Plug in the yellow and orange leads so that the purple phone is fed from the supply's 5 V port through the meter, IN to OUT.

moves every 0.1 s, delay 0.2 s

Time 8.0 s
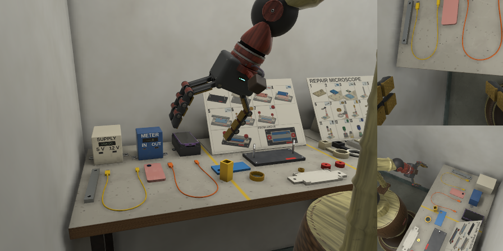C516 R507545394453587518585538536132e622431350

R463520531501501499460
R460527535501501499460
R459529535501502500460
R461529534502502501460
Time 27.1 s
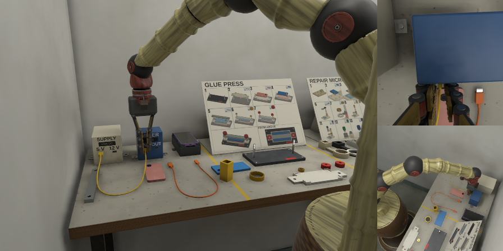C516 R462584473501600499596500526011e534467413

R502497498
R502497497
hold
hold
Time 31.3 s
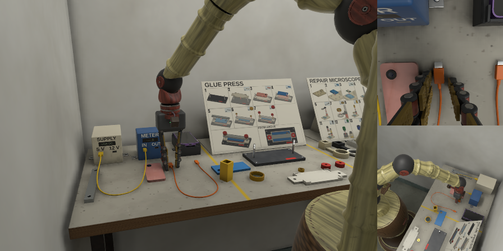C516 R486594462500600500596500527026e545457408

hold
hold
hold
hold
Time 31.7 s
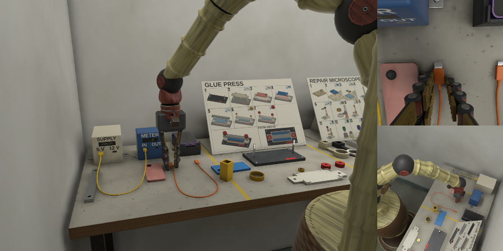C516 R486594462500600500596500526019e545457408

hold
hold
R501491499
R500482499
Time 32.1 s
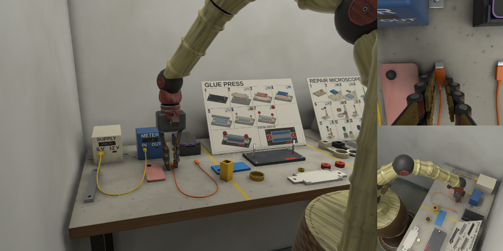C516 R486594462500600500596500526015e545457408

R496470500
R492466501
R484472505
R478484509
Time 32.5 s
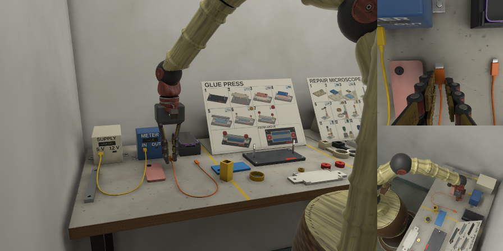C516 R484586462499600500596501526015e547454406

R480498514
R486507515
R494507514
R498502511501501501500
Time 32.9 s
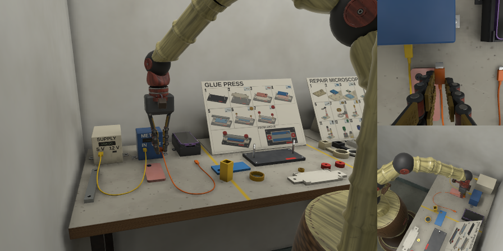C516 R476582467500600499596500526015e544456407

R500499505
R501498501501500500500
hold
hold
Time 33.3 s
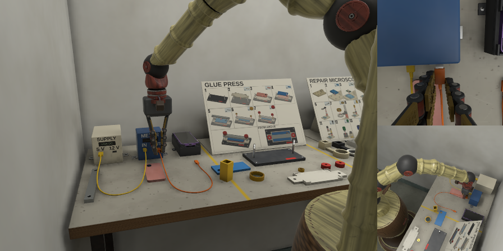C516 R474584470500600500597500526015e542459411

R500499501
R500499502
R500498503
R501498502
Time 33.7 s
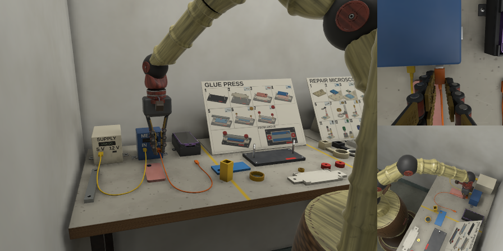C516 R474584471500600500597500526015e541459411

R501498502
R500499502
R500498503
R500498503
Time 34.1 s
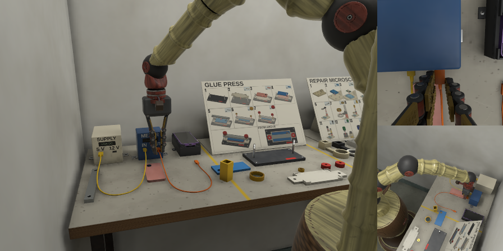C516 R474584472500600500597500526015e541460411

R500497504
R500497504
R500497505
R500497506
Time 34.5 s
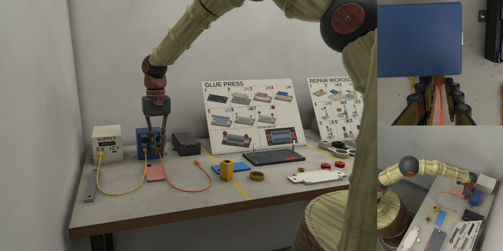C516 R473584473500600499597500526015e540461412

R499497508
R499497508
hold
hold
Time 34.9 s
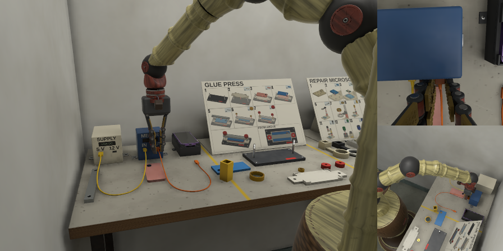C516 R473584474501600499597500526015e540462414

R501497501
R501497500
R502497498
R502497497
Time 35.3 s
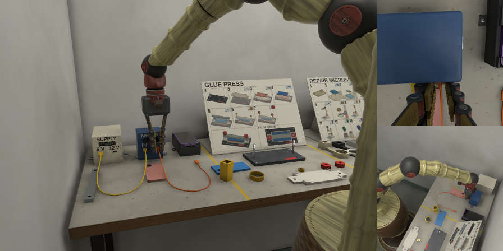C516 R473584475500600499597500526015e540462414

hold
R502497497500500500500
hold
hold
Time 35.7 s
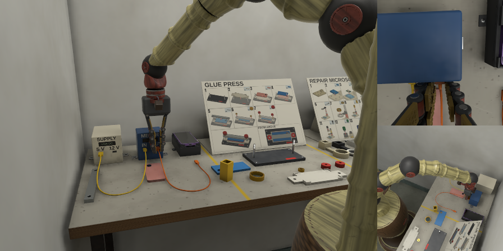C516 R473584475500600500597500526015e540461413

R502497497500500500512
hold
hold
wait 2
R501498500
